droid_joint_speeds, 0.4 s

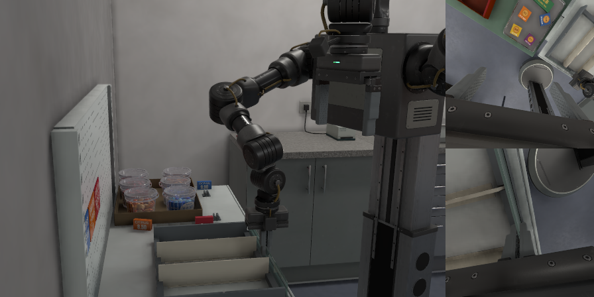R joints 74 -5 -115 86 -66 -14 110, 409 4 48, -1 -2 -100, -95 32 1, 3. L joints -39 140 45 100 -76 35 139, 505 382 471, 0 0 -100, 0 -100 0, 110. Torso joints 924. Base. Camera 1077 1001 610, -46 -86 -22, -88 47 1

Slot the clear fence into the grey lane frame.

[-0.04, -0.01, -0.02, -0.06, 0.03, -0.01, -0.04, 1.00, 0.00, 0.00, 0.00, 0.00, 0.00, 0.00, 0.00, 0.00, 0.000, 0.000, 0.000, 0.000]
